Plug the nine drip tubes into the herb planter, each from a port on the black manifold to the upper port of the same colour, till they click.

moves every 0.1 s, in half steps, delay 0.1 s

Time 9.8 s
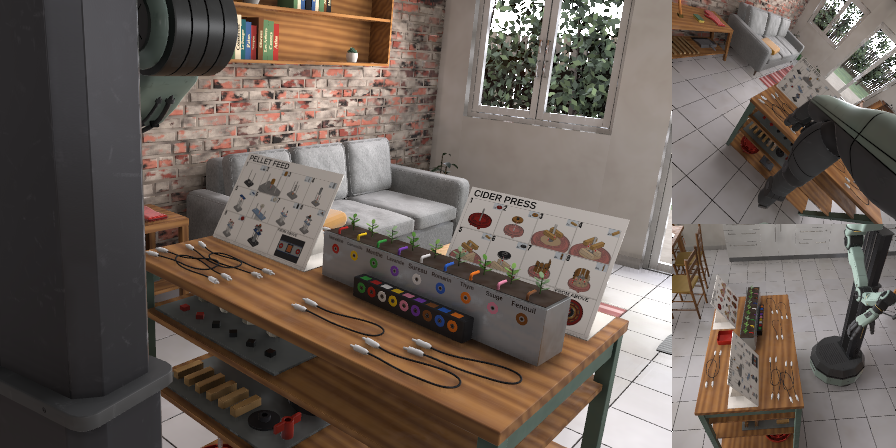C516 R344563574500600500550500587115t519487648i527625649m505626650r484626645e390551499

hold
Rm500498500
Ri497500500m500477498r500488501
Ri495500500m501448482r500451492
Ri493500499m502437455r502430465
Rm502455450r503442438
Rm502482466r503475446
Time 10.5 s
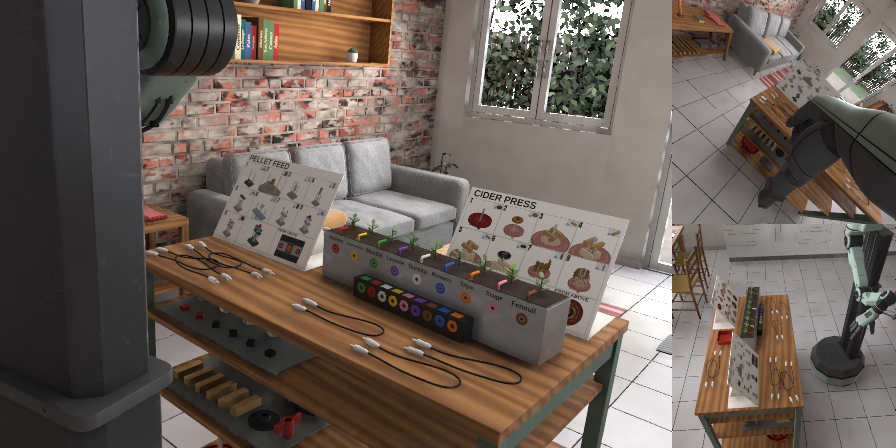C516 R344563574500600500550500587086t519487647i521622649m506562617r484561622e390551499

Rr501496472
Rm500499493r500500492
Rm500500494
Rm500500496 B500500502
B500500507
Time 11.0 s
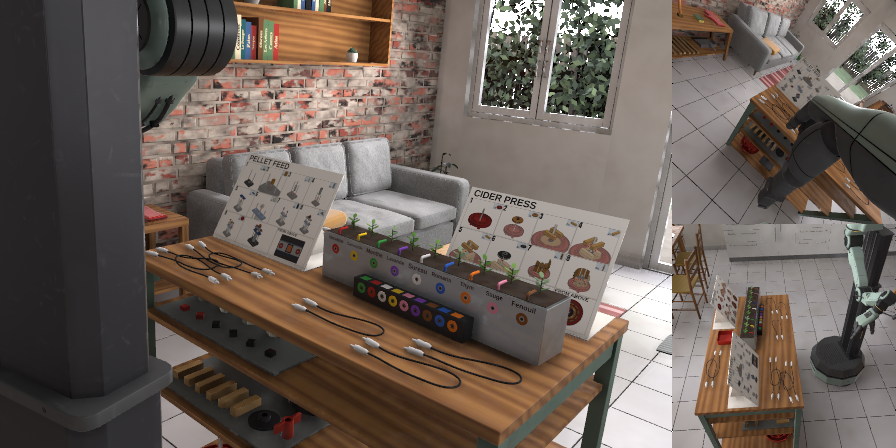C516 R344563574500600500550500587081t520487647i520621650m508553590r487548580e389551499

B500500515
B500500522
R497500497 B500500529
B500500535
B500500541
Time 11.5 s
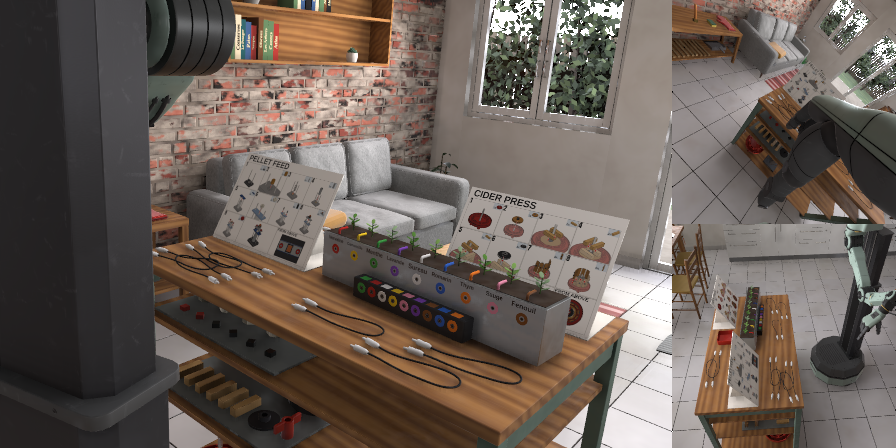C516 R333563565500600500543500590081t520487647i520621650m508553590r487548580e383551493

B500500547
B500500552
B500500555
R499500499 B500500559
B500500562
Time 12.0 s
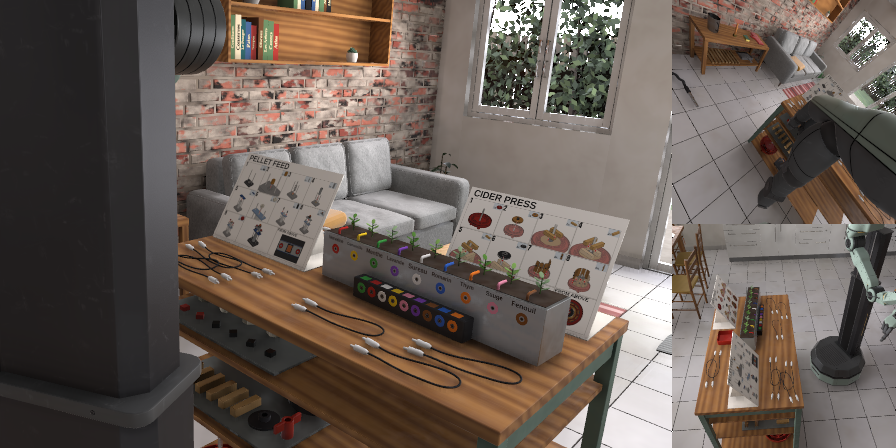C516 R308563541500600500524500597081t520487647i520621650m508553590r487548580e371551479

B500500565
R501498499 B500500566
B500500567
B500500566
B500500565
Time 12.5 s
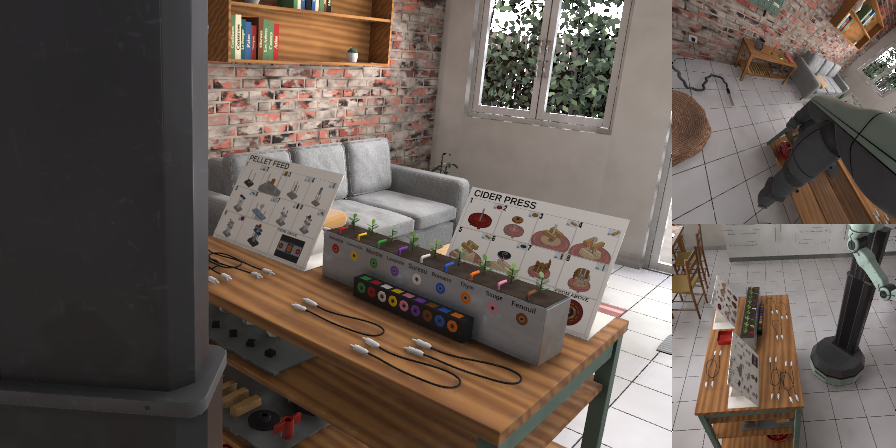C516 R284563502500600500499500600081t520487647i520621650m508553590r487548580e360551458

B500500563
B500500561
B500500558
B500500554
B500500549
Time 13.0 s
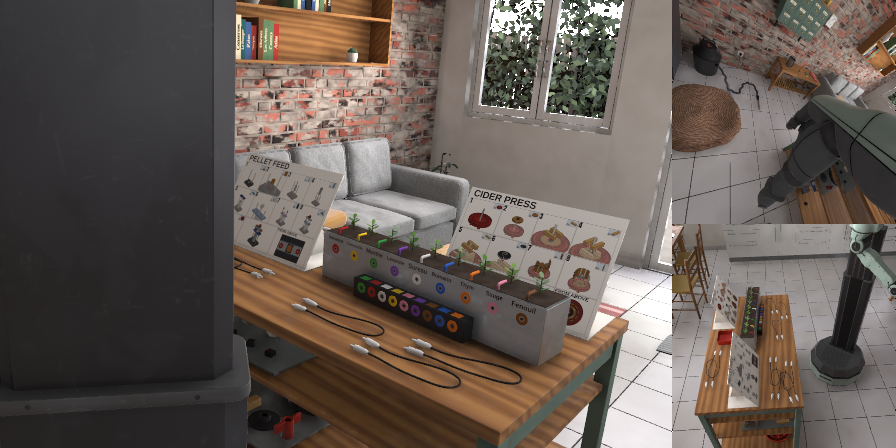C516 R271563462500600500475500597081t520487647i520621650m508553590r487548580e355551437

B500500544
B500500538
R500500503 B500500532
B500500525
B500500519
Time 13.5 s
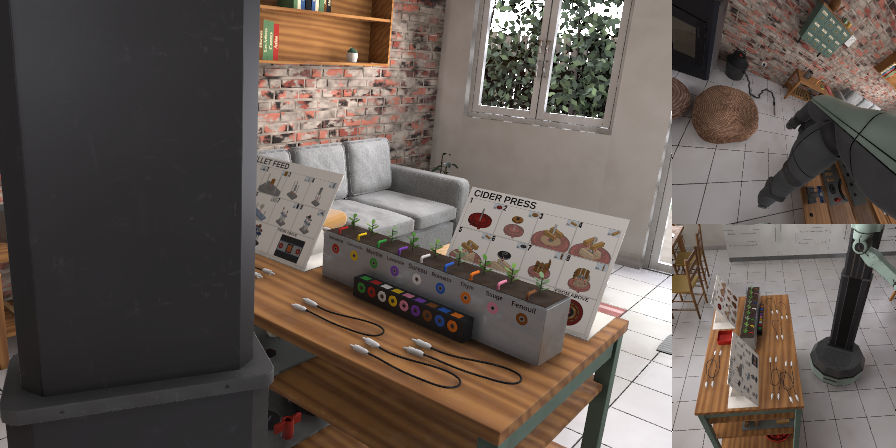C516 R267563435500600500461500592081t520487647i520621650m508553590r487548580e355551425

B500500512
R502500504
B505500500
B513500499
B522500499
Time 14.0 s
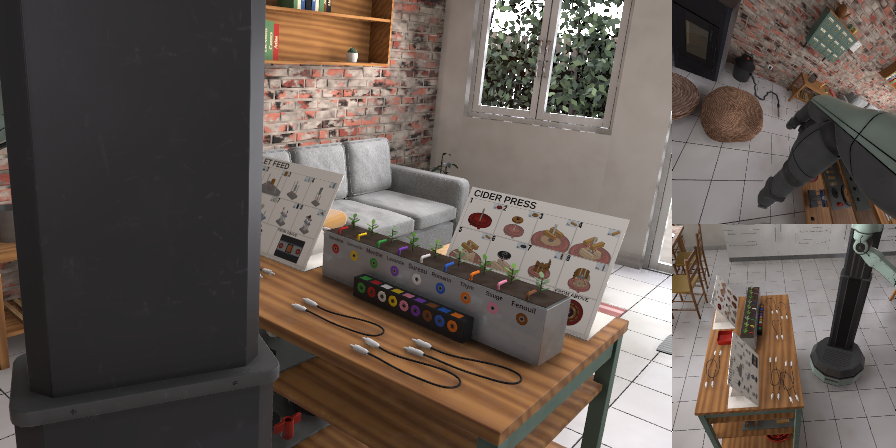C516 R267563431500600500458500591081t520487647i520621650m508553590r487548580e354551425

B531500499
B539500500
R499500504 B545500500
B550500500
B555500499
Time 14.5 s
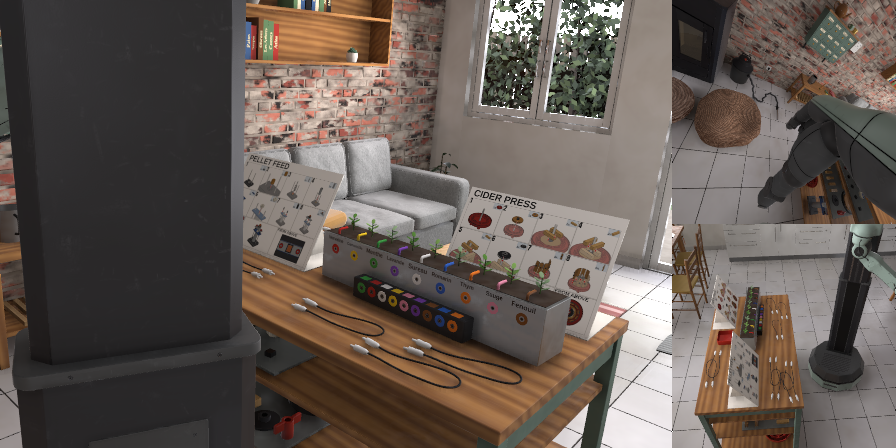C516 R258563450500600500459500591081t520487647i520621650m508553590r487548580e345551446

B558500499
B559500500
B559500500
B558500500
B555500500
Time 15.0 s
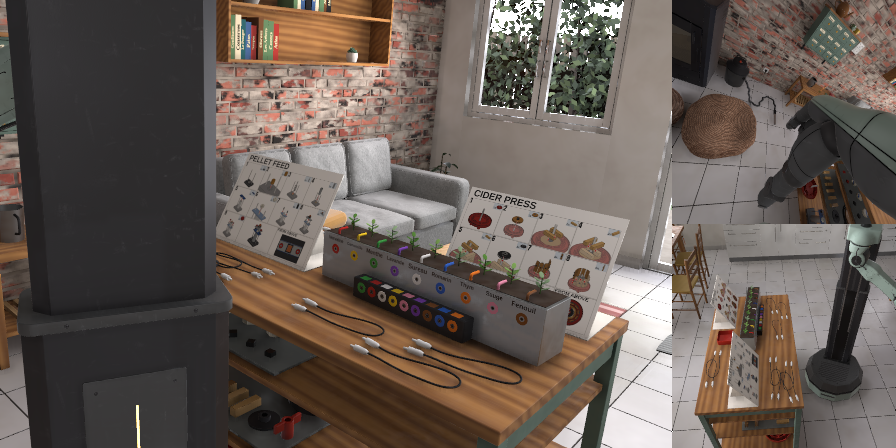C516 R245563480500600500459500591081t520487647i520621650m508553590r487548580e331551476

B550500499
B544500499
B538500500
B531500500
B522500500
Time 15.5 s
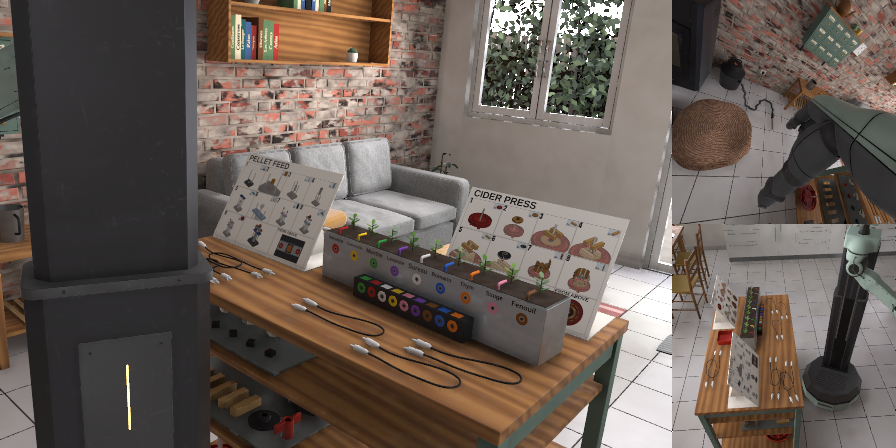C516 R234563503500600500459500591081t520487647i520621650m508553590r487548580e321551497

B513500500
B504500499
B500500494
B499500485
B500500474
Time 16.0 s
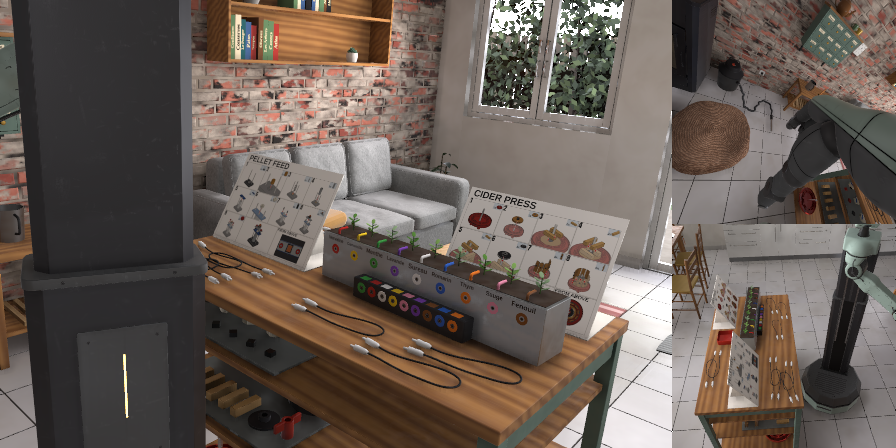C516 R233563509500600500460500592081t520487647i520621650m508553590r487548580e320551502

B500500465
R500500508 B500500458
B500500451
B500500446
B500500442
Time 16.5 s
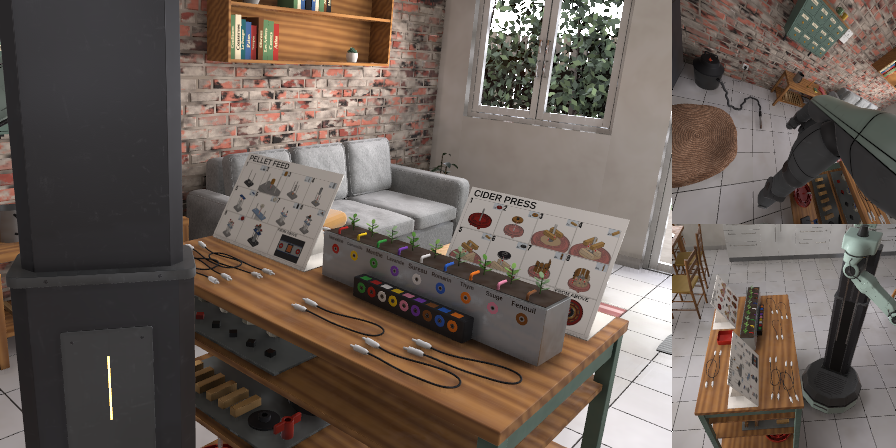C516 R236563538500600500475500597081t520487647i520621650m508553590r487548580e321551518

R501500501 B500500438
B500500437
B500500437
B500500439
B500500442
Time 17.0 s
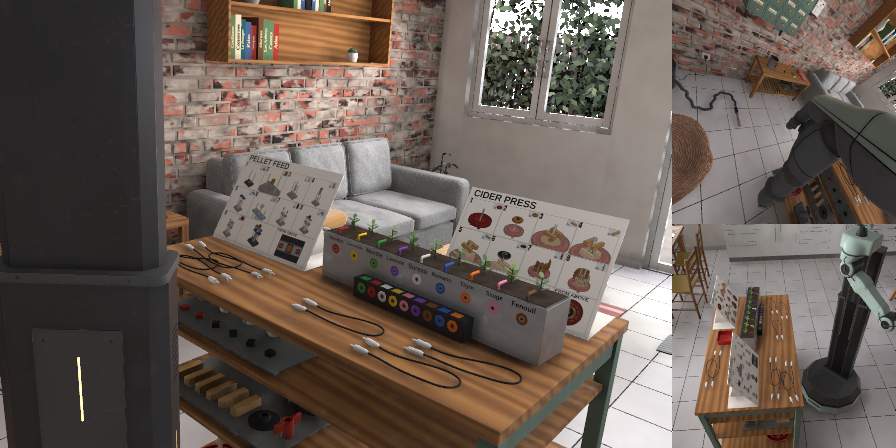C516 R249563579500600500499500600081t520487647i520621650m508553590r487548580e327551539

B500500447
B500500453
B500500460
R499500499 B500500468
B500500478
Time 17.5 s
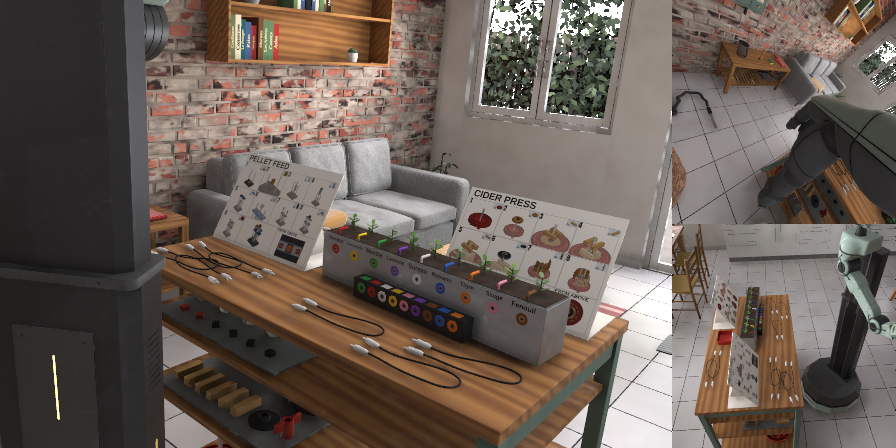C516 R266563607500600500517500599081t520487647i520621650m508553590r487548580e334551553

B500500487
R498500496
hold
hold
hold
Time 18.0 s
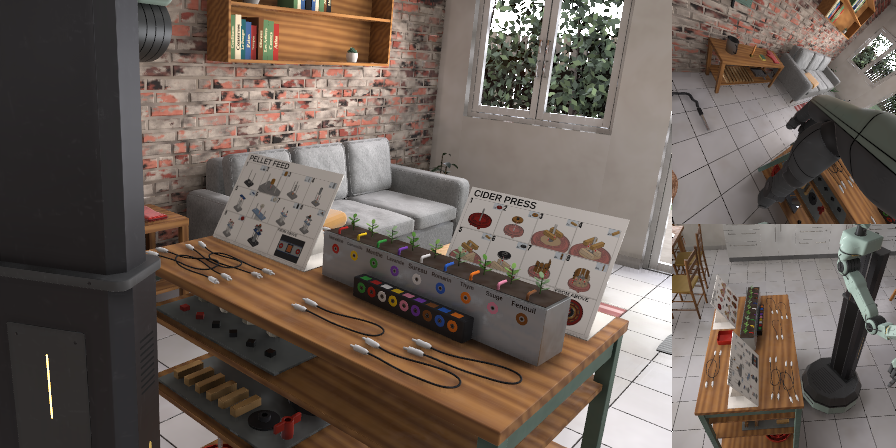C516 R269563612500600500520500598081t520487647i520621650m508553590r487548580e335551554

hold
R517508505504498501500t500502500i500498500
R536520509507496504500t500506501i500495500
R557530513509496505500t500508501i500493500
R575536517511496505500t500510501i500495499
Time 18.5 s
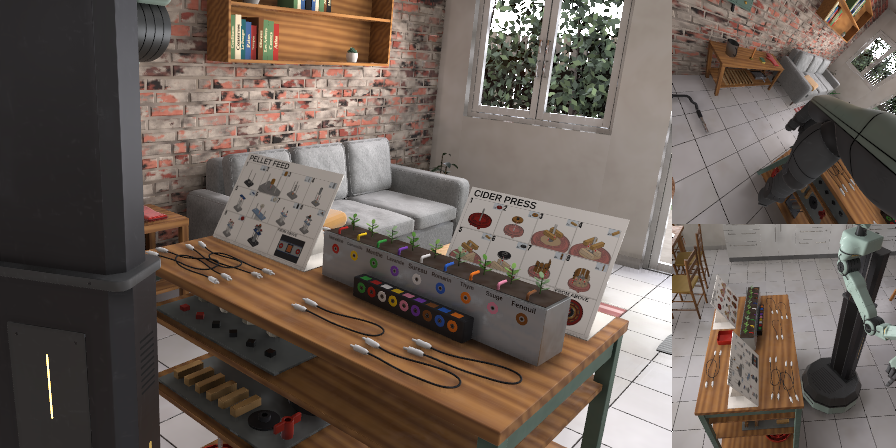C516 R274566613498600504518497598073t520491648i520613652m508553590r487548580e342560553

R589540516510496504500t500510500
R596540512509498505500t500510500i500495499
R601538511506500506500t500510500i500493500
R601536508504502504500t500509498i500491495
R602534506503504503500t500510491i500490489
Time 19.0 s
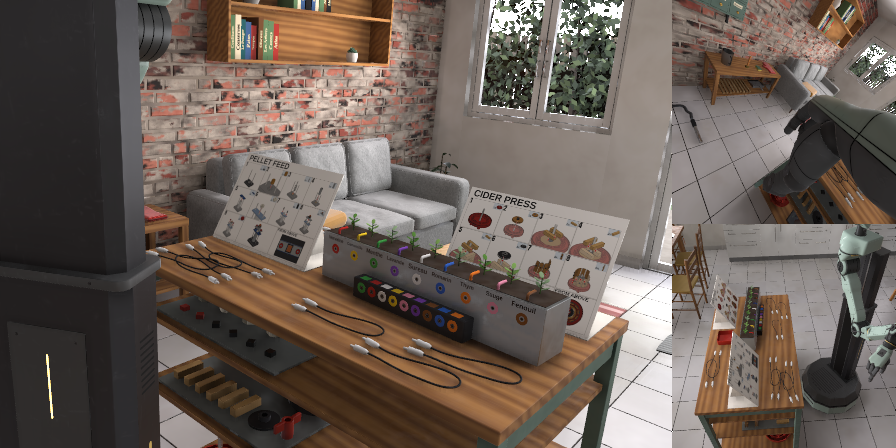C516 R299577618492599511516490598052t520507649i520604650m508553590r487548580e365580550

R603532505501504501500t501511485i501491485
R603530502499504501500t502510483i502491486
R602530501499506501500i502491491
R602528501497508500500t501506494i502491496
R603526499496508502500t500508498i501494499
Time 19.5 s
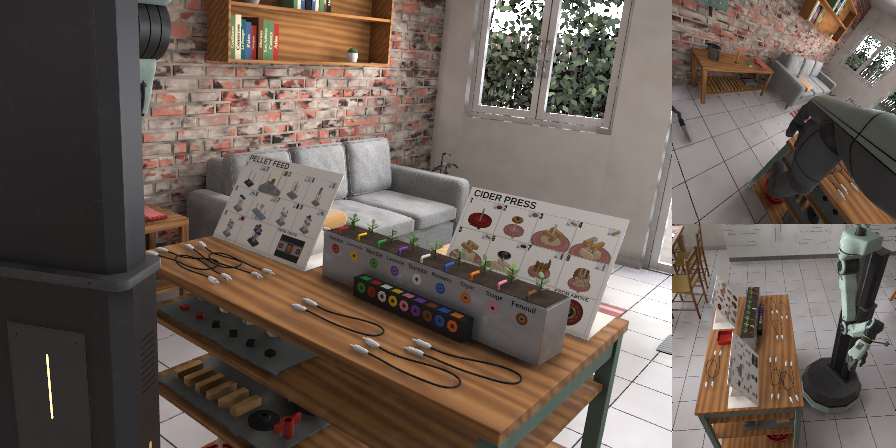C516 R328585619489599512521490597028t522523630i522587631m508553590r487548580e386591544

R605526498496506502500t500509500i500495500
R605526498496506502500t500507500i500495500
R603524496496508502500t500501500
R603524494494508500500t501500500
R603524494494508500500t500501500
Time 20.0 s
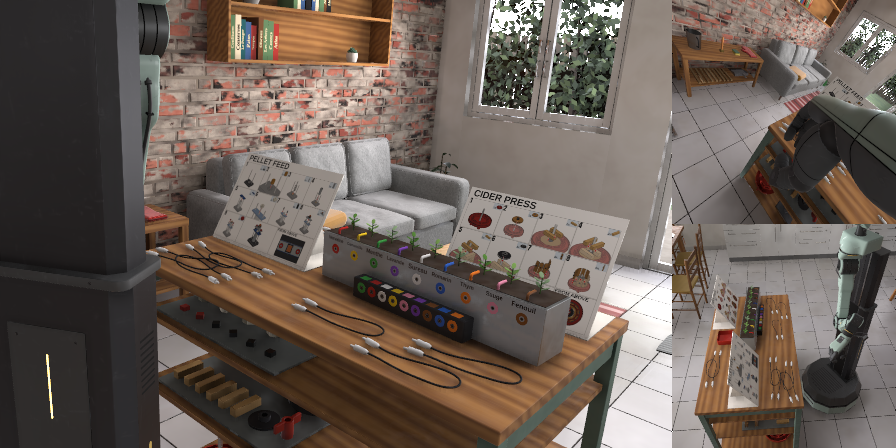C516 R357592618487599509527495596015t522532629i523579630m508553590r487548580e405597535

R605524495496508502500t500499500i500499500
R603524494496508502500t500504498i501495498m500500498r500500498
R602526492496508502500t500501500i500499500m500499500r500501500
R599526492496506502500t500504499i500498499m500500499r500500499
R596524492496506502500t500500501i500503501m500500501r500500501
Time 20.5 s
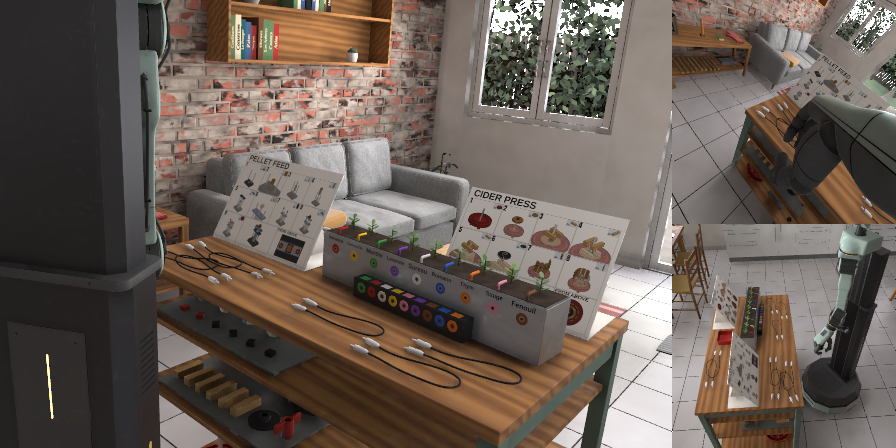C516 R386599616484599505534501594011t522534628i524576630m508552589r487549579e416598521

R590522492496506502500i500502501
R586522491497506500500
R585522490497506500500
R583522488497506500500
R582522487497506500500
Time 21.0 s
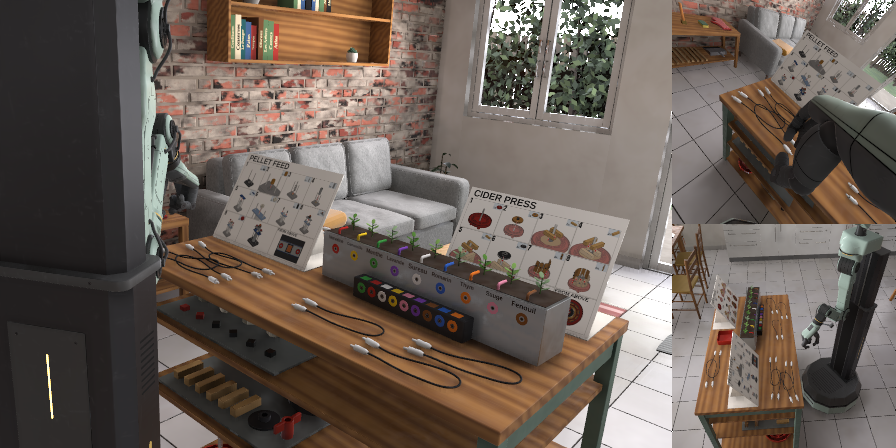C516 R411606614482598502538506592012t522535629i524578631m508552589r487548580e415597512

R582522484499506501500
R582520484499504501500
R582520481499504501500
R582520481500506500500
R583520480500506500500
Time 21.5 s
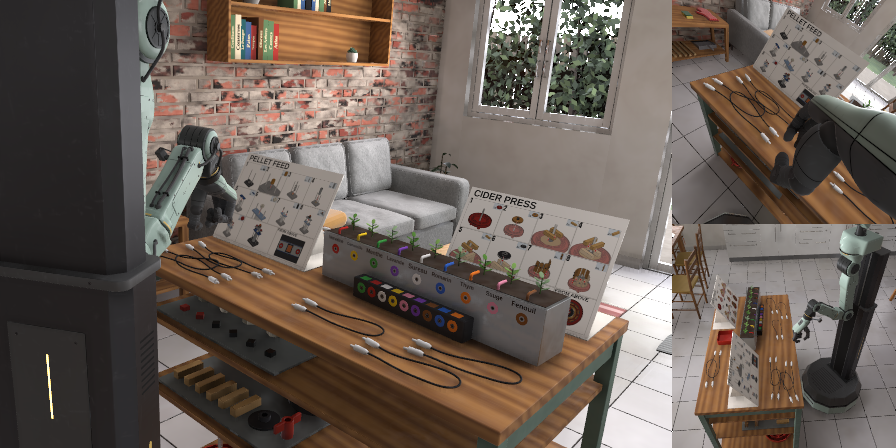C516 R434611609479598501542508591012t522535629i524578631m508552589r487548580e410597510

R584522476500504500500
R587520473500504500500
R587520470501506501500
R588520468501506501500
R590518464503506500500
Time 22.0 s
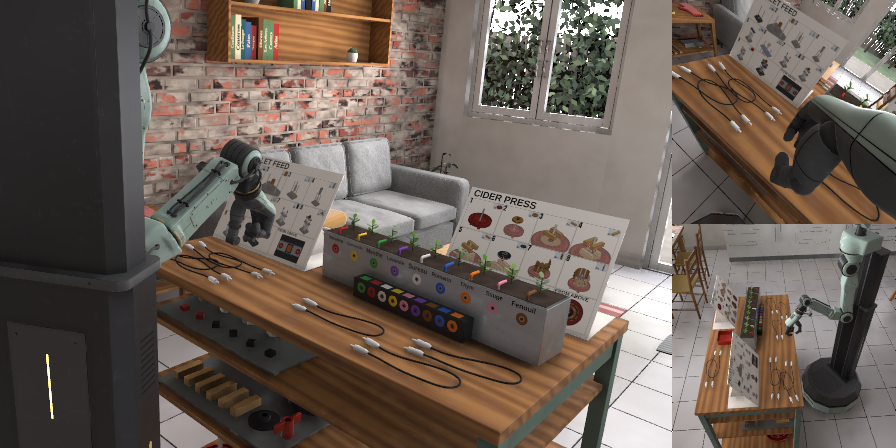C516 R458617602476597504546508589012t522535629i524578631m508552589r487548580e408597516

R594518460503506500500
R597520457503506500500
R595518455504506501500
R594518454504506501500
R595518453506506500500
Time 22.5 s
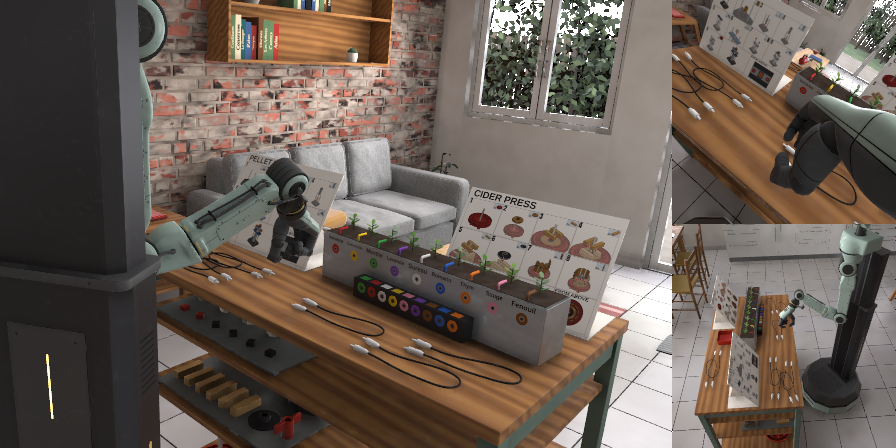C516 R484622591475596510550505586012t522535629i524578631m508552589r487548580e416598524

R594518451506506500500
R592518450506506500500
R592518450504506501500
R592518450504506501500
R592518450504506501500
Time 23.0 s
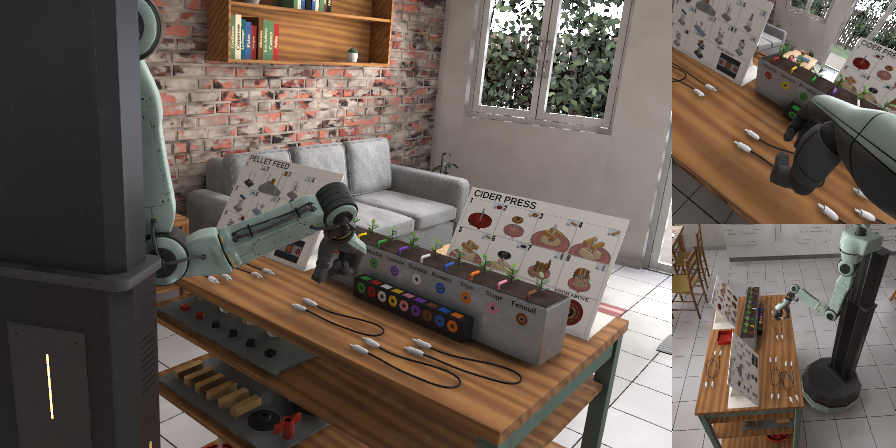C516 R511627578473595517555500584012t522535629i524578631m508552589r487548580e433596526

R591518449504506501500
R592520447504506501500
R592522447504506501500
R589522450504504501500
R587522453503504503500
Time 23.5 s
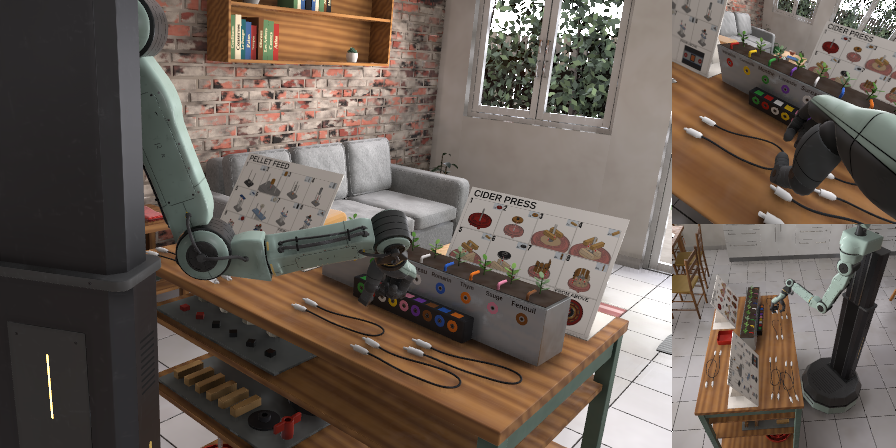C516 R536633564471593524559497581012t522534629i524578631m508552589r487548580e456590523

R578520456502504504500
R569518463500504503500
R562518468499504501500
R556518470499504501500
R550516473500502503500
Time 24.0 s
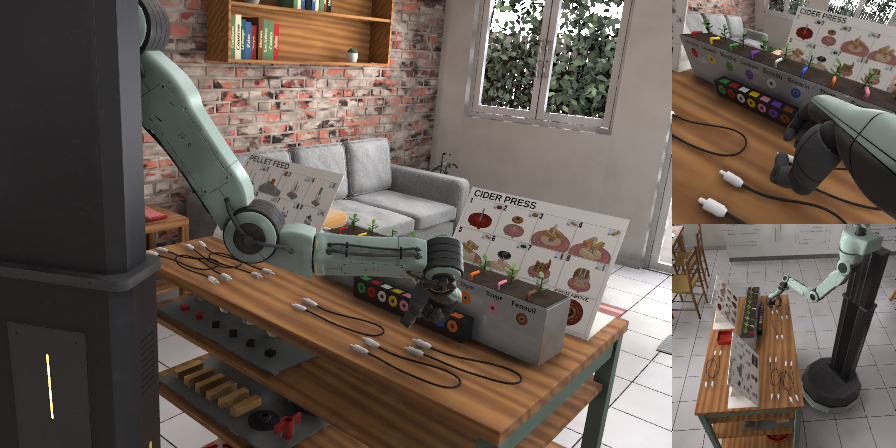C516 R557639553468591527561499579012t522534629i524578631m508552589r487548580e477577518

R543514478
R534510482499502501500
R522508488
R511504494
hold
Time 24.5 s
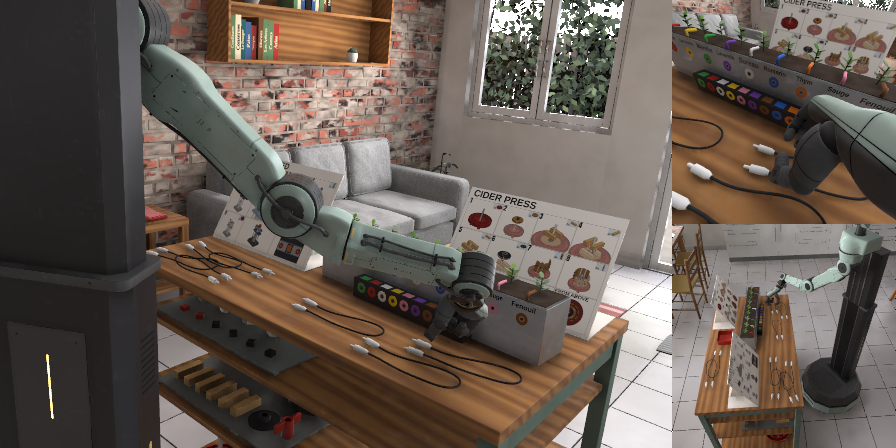C516 R566642548465590527562500578012t522534629i524578631m508552589r487548580e489566515

hold
R486502514499500499500
R470506529497500497500
R456508541497500497500
R449510548497498497500
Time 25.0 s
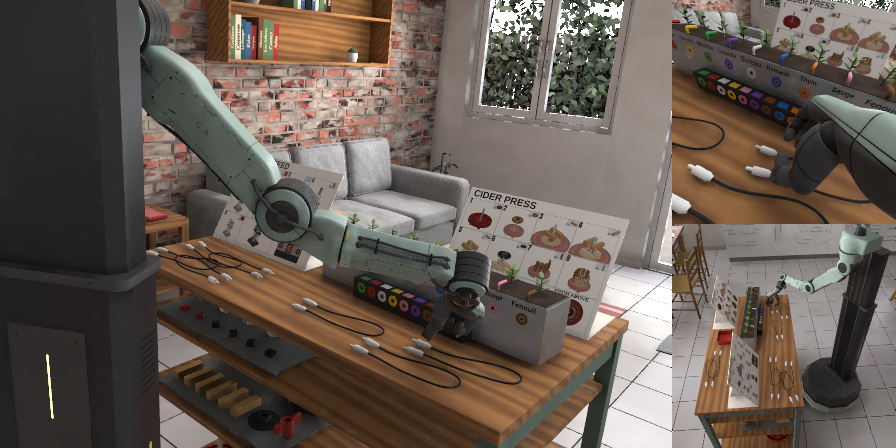C516 R562643552467591526562500578012t522534629i524578631m508552589r487548580e480575518

R452520548498498496500
R460536539498500496500
R474544525499500499500
R492542509
R507532496
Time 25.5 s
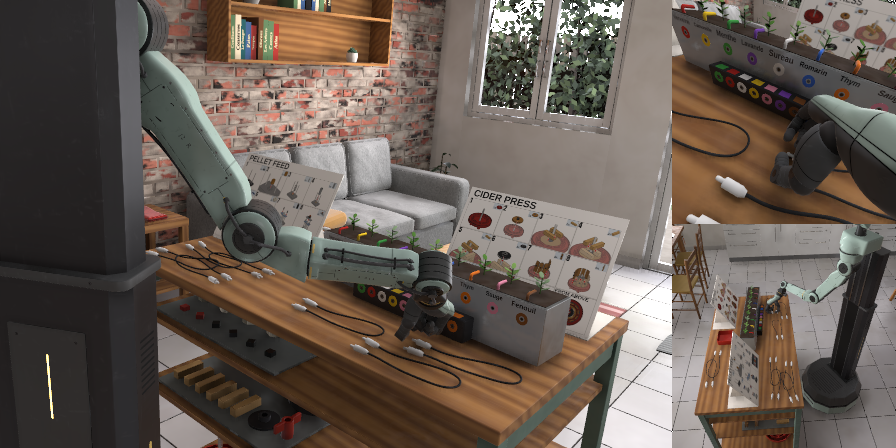C516 R552651562470592523562500579012t522534629i524578631m508552589r487548580e470582522

R518518487
R526506481
R528504480t499500500
R528504480i499501500
R528504480
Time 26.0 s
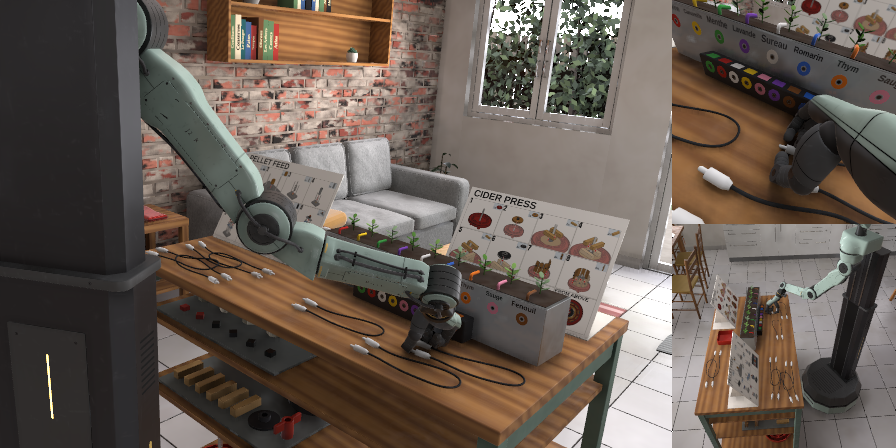C516 R557654558469592524561500579011t523535628i524577630m508552589r487548580e480575520

R519504483t498499501
R508504491
hold
Rt497499501
Rt497498501i499501501
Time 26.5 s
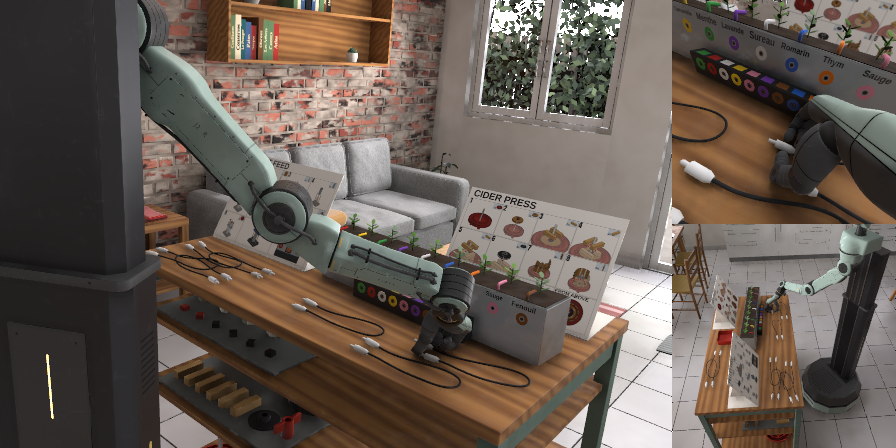C516 R561654555470592524562500579011t523535628i523578630m508552589r487548580e484572519

Rt498500501i500500501
Rt499504501i500496501
hold
Ri500495500
Rt499502500i500495500
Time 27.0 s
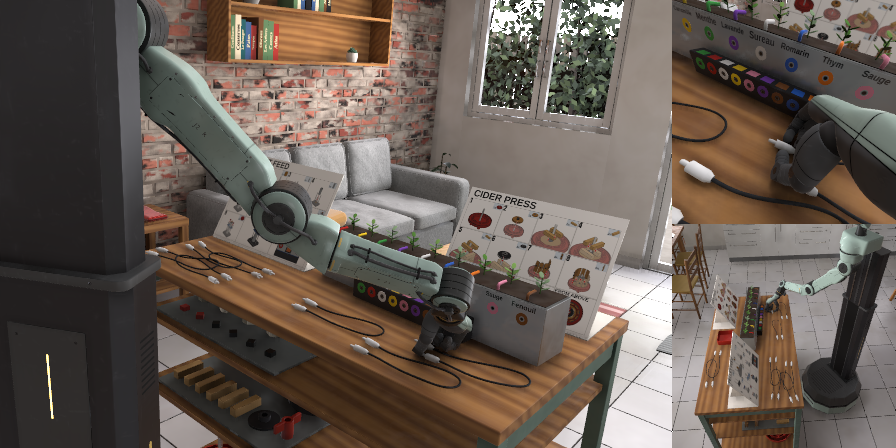C516 R561654555470592523562500579006t523538629i524574631m508552589r487548580e484572519

Ri501495500
Rt499502500i501495500
Rt499502500i500495500
Rt499500499i500498499
Rt500508496i501492495m500500497r500500497
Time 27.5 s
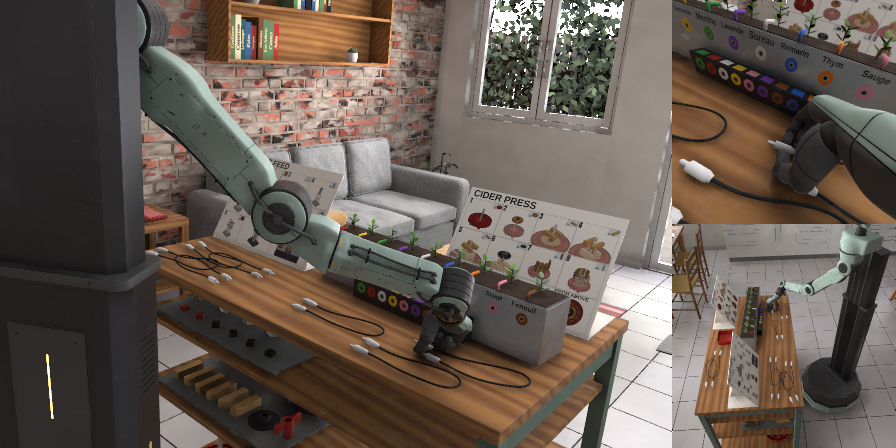C516 R561654555470592524562500579002t523540628i524568631m508552589r487548580e484572519

Rt501515492i503486491m500500496r500500496
Rt502518491i503484490m500500496
Rt502517492i503485491m500500496r500500497
Rt502518492i503484491m500500496r500500497
Rm500500496r500500497
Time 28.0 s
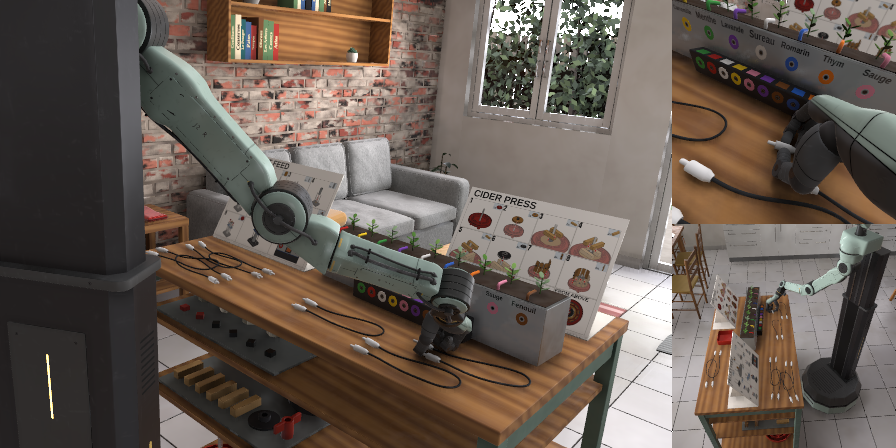C516 R561655555470592523562500579000t523541627i526567629m508553583r487548574e484572519

Rm500500496r500501497
Rm500500496r500501497
hold
R499500501m500501497r500501497
R499484501
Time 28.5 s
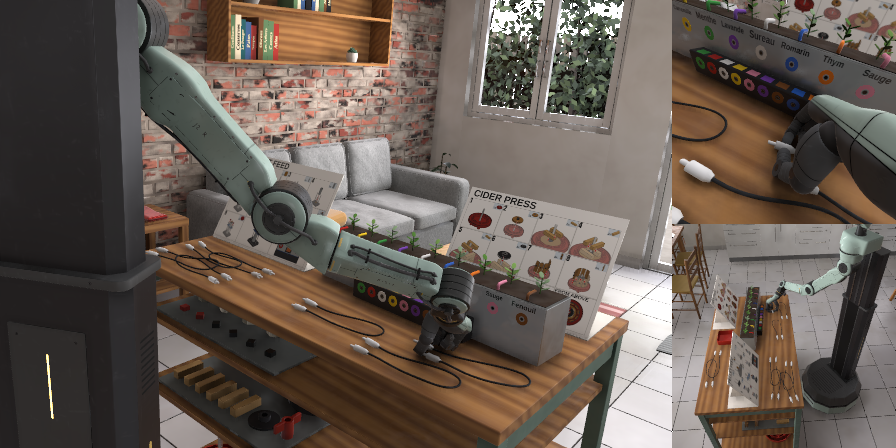C516 R561654555470592523562500579000t522542627i525567629m508553577r487550570e483572519

R500464503
R497454506500504497500t503514493i503487493m500501499r500501498
R493452510503508494500
R488452513503510494500t503516492i502485492r500501499
R489446514503510494500t503518491i500484490
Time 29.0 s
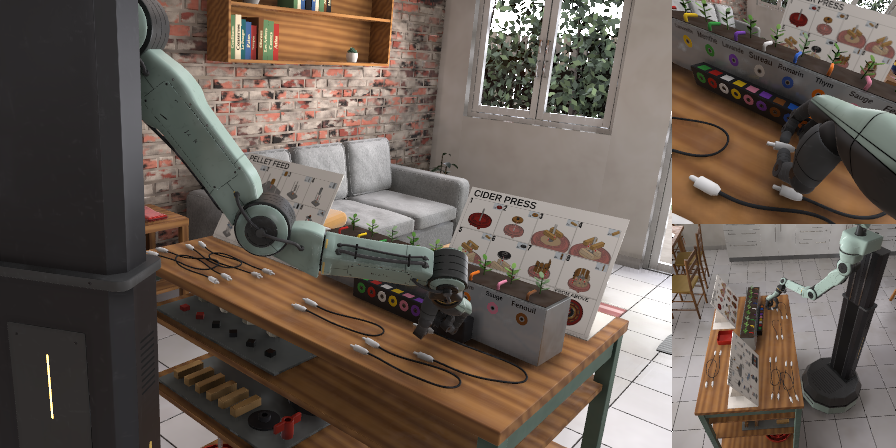C516 R560643557474593526566497575000t522542628i528566630m508554575r486551567e473580520

R490436516501512493500
R492430517501516493500
R493420519500518492500i503484491
R496408518498518490500
R498400520498518490500
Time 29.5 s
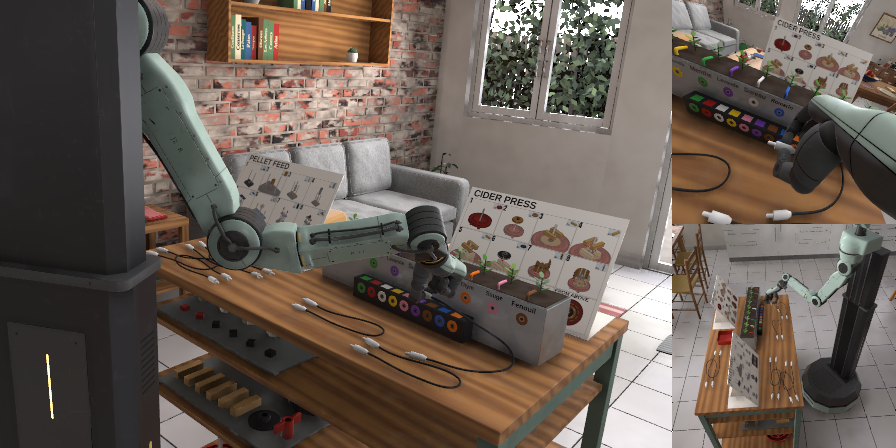C516 R559621562487595528576491564000t522542628i526567630m508554575r486552567e462587523

R499398518498520490500
R502396518497520489500
R502394518496520490500
R503394520494522492500
R502396521493522490500
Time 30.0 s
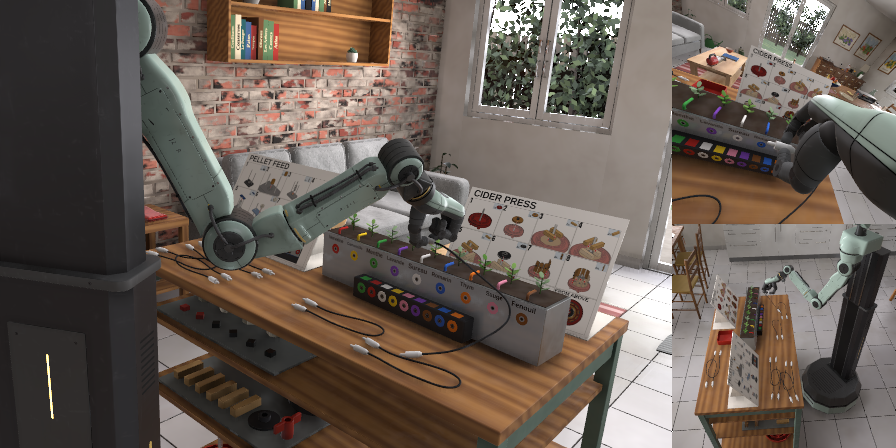C516 R559592567503597526586485548000t522542628i526567630m508554575r486552567e461587527

R500396523493524490500
R496396524493524490500
R494396527491526492500
R488398530490530490500t504518490
R481402537490532490500
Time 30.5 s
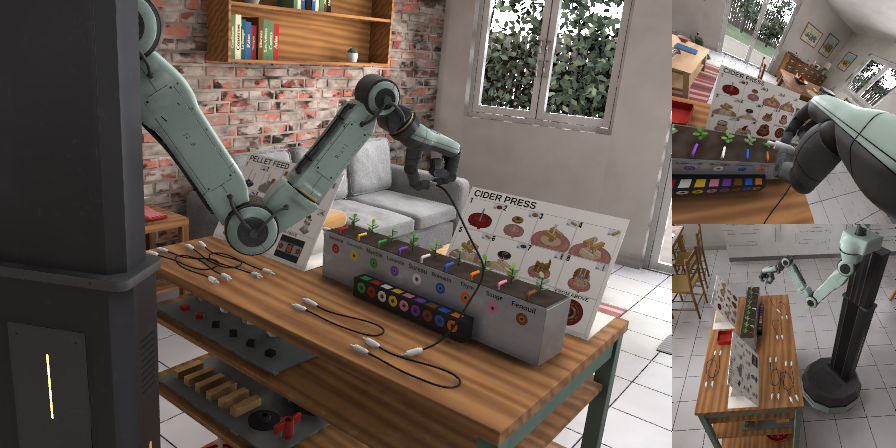C516 R559563573518597516594478526000t522542628i526567630m508554575r486552567e469581538

R474410542490534490500
R468422545490536490500
R463438545490538490500
R460448545491538492500
R457462545491538492500
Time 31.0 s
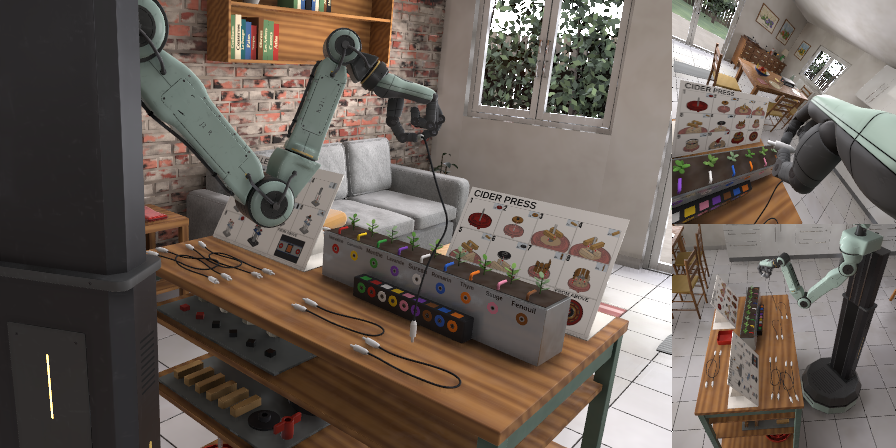C516 R550543584530595501595470494000t523542628i526567630m508554575r486552567e471574559

R454480545491540492500
R453500543493542493500
R457534536494546494500
R467566523498546496500
R489590503503534497500
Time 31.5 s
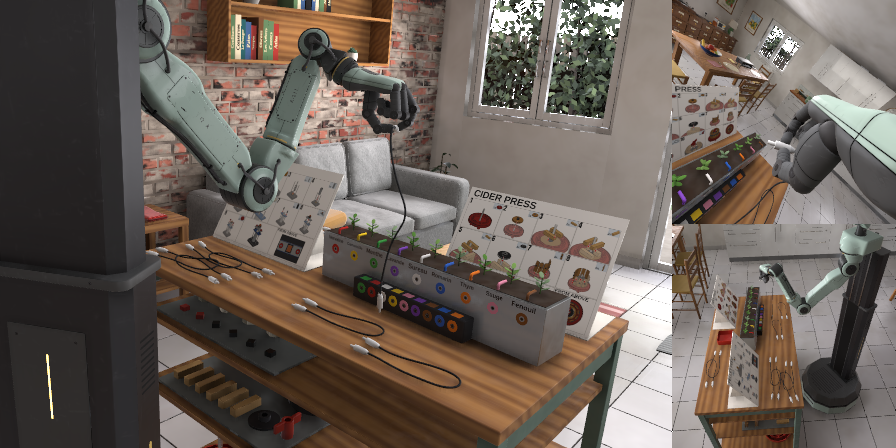C516 R538547593533593485582463457000t523542628i526567630m508554575r486552567e458574573

R511602483506524497500t504518490
R523602470507514498500
R528598465511508500500
R530594463511506500500
R532594461510506498500
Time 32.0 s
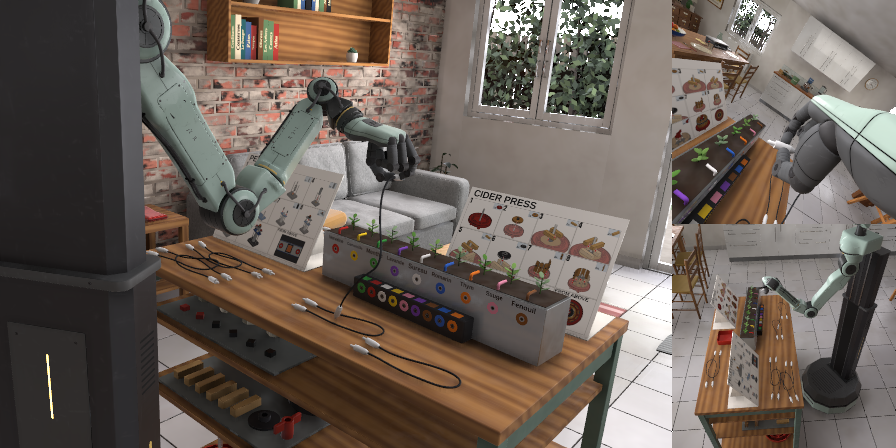C516 R544575585533594488574467442000t523542628i526567630m508554575r486552567e452584559

R535594461510504498500
R536592460510502498500
R537590458510502498500
R537590458511502497500
R537590455511504497500
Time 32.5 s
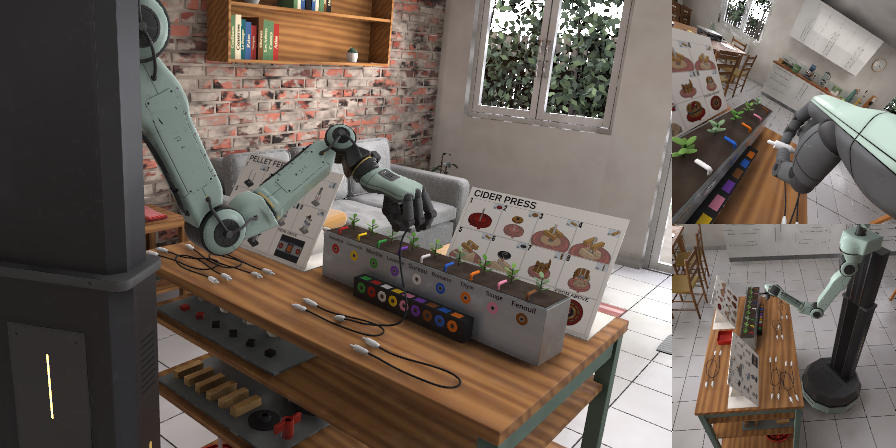C516 R555601575533594496572472436000t523542628i526567630m508554575r486552567e447590546

R536590457510504498500
R534590458508504497500
R534592458508504494500
R536592457507506496500
R532590458507508496500
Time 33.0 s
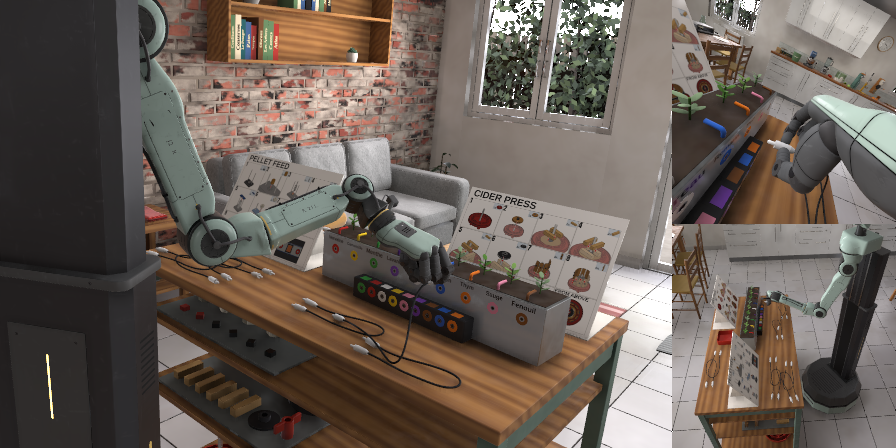C516 R565626563535594502568476430000t523542628i526567630m508554575r486552567e446592540

R526584464504510496500t504518491
R521576476501508496500
R514560491501504496500
R509542503
R507524507
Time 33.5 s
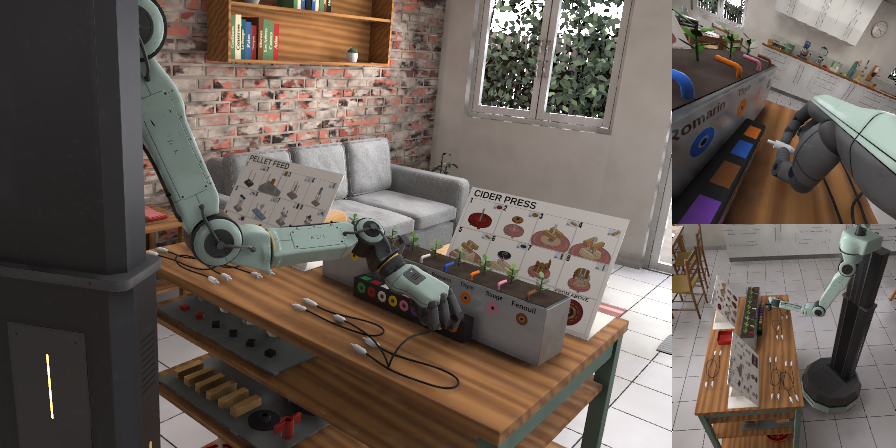C516 R570645558538593502563476426000t524542628i526567630m508554575r486552567e449591539

R506512506
R503504503t504516492i502486492
Rt503512494i501490494m500500499r500501499
Rt502508497i501494497
hold
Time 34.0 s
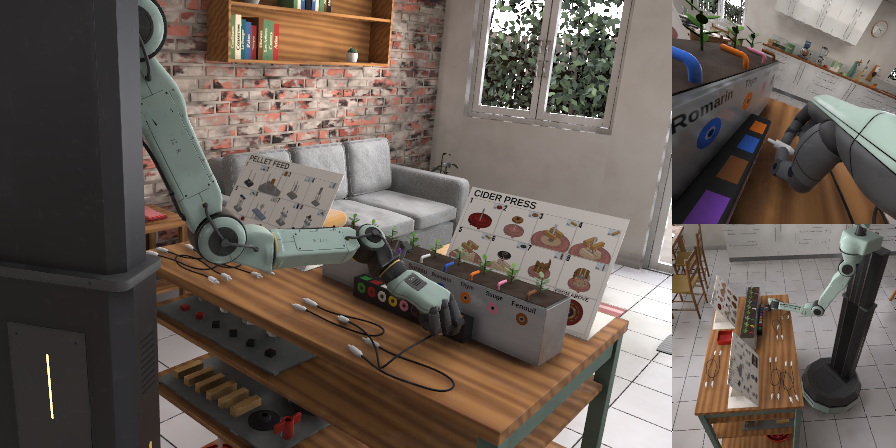C516 R571647558538592502563476426000t525542628i525567631m508554575r486552566e450590540

Rr500500501
Rt501508497m500500501
hold
hold
hold
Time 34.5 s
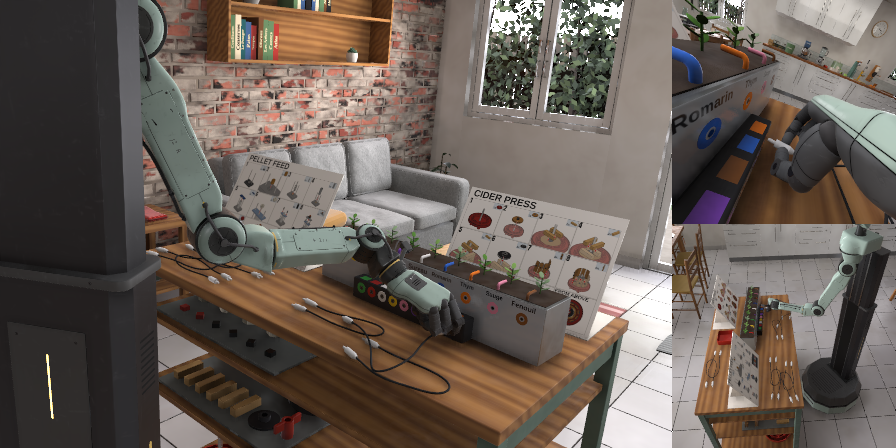C516 R571647558538592502563476426000t525542628i524568631m508554575r486552567e450590540

hold
R500500500499492501500
R501500501497484503500
R503498503497482503500
R504498504499484501500
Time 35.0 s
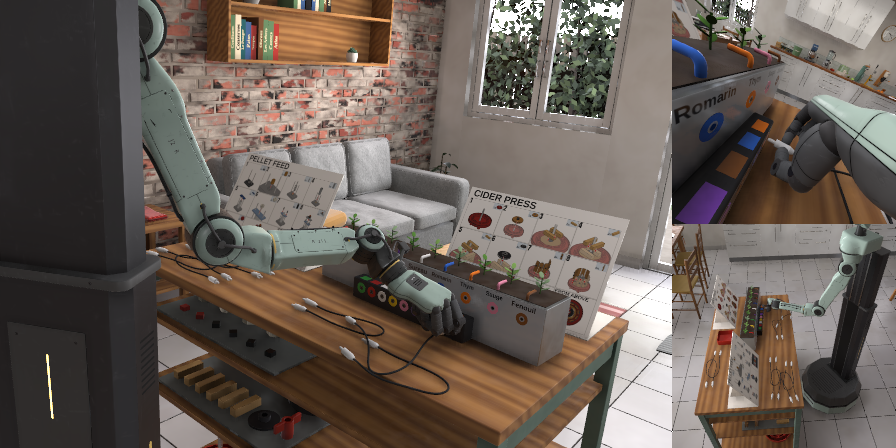C516 R571647559536593504570476433000t525542628i524568631m508554575r486552567e449591538

R507500507499490501500
R509500508
hold
Rt501508496i502491495
Rt501510495i502489494
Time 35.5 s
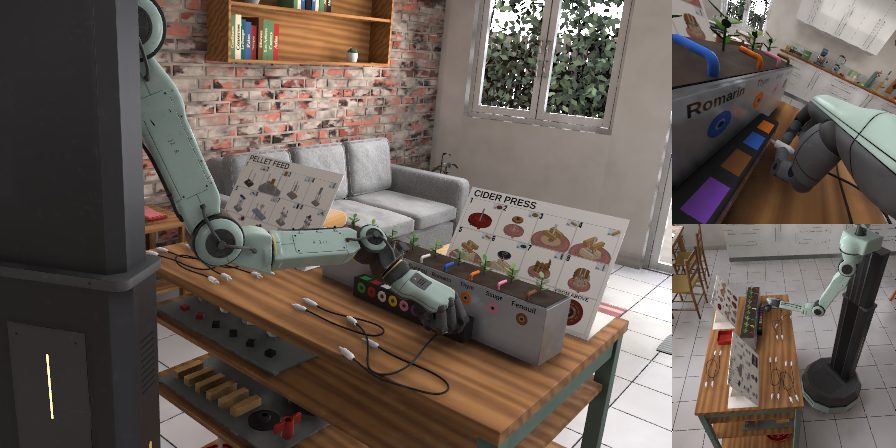C516 R572647560535593505573476436000t525542628i524568631m508554575r486552567e449591538

Rt501512494i503488492
Rt501514493i503486491
Rt501516492i503484490
Rt502517492i502482489
hold
